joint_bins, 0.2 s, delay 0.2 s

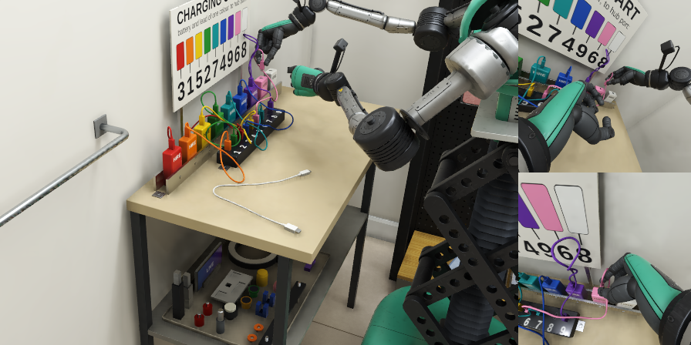R joints 49 25 -27 65 54 -55 27, 680 -177 142, 5 57 -82, 99 -13 -2, 0, tips 12 36 125, 17 58 127, 6 45 63, -10 43 56, -22 42 51. L joints 43 31 -70 99 -11 -21 139, 510 -106 156, 14 -94 -31, -99 -14 -3, 14, tips 17 -26 106, 17 -68 107, 6 -43 74, -10 -41 66, -22 -39 59. Torso joints 309. Base. Camera 28 1398 744, 33 -80 -50, -92 -40 4

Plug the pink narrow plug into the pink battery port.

128 128 128 127 128 129 128 1 128 128 128 128 128 128 128 128 128 128 128 128 128 128 128 128 128 128 129 129 126 128 38 128 128 128 128 128 128 128 128 128 128 128 128 128 128 128 128 128 128 128
